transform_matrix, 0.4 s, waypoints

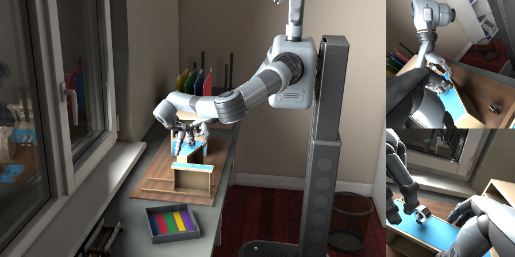R 434 17 129, 10 33 -94, 95 -30 0, 51, tips 17 11 124, 26 79 125, 6 78 124, -14 43 56. L 460 152 165, -2 -7 -100, 36 93 -7, 95, tips 16 10 123, 28 -99 126, 6 -103 125, -13 -41 66. Base. Camera 99 1905 967, 17 -91 -37, -98 -18 1
right matrix: 0.279 0.955 0.103 0.434 0.895 -0.297 0.332 0.017 0.348 0.000 -0.938 0.129; gripper: 0.051; thumb: 0.017 0.011 0.124; index: 0.026 0.079 0.125; middle: 0.006 0.078 0.124; ring: -0.014 0.043 0.056
left matrix: -0.934 0.356 -0.020 0.460 0.357 0.932 -0.070 0.152 -0.006 -0.072 -0.997 0.165; gripper: 0.095; thumb: 0.016 0.010 0.123; index: 0.028 -0.099 0.126; middle: 0.006 -0.103 0.125; ring: -0.013 -0.041 0.066
base: 0.000 0.000 0.000

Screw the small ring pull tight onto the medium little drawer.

right matrix: 0.264 0.959 0.098 0.434 0.899 -0.282 0.335 0.017 0.349 -0.001 -0.937 0.127; gripper: 0.036; thumb: 0.021 0.052 0.113; index: 0.025 0.058 0.121; middle: 0.006 0.058 0.118; ring: -0.013 0.043 0.057
left matrix: -0.935 0.355 -0.019 0.470 0.355 0.932 -0.069 0.150 -0.006 -0.072 -0.997 0.165; gripper: 0.096; thumb: 0.017 0.010 0.123; index: 0.029 -0.103 0.124; middle: 0.006 -0.104 0.125
base: 0.001 0.000 -0.001
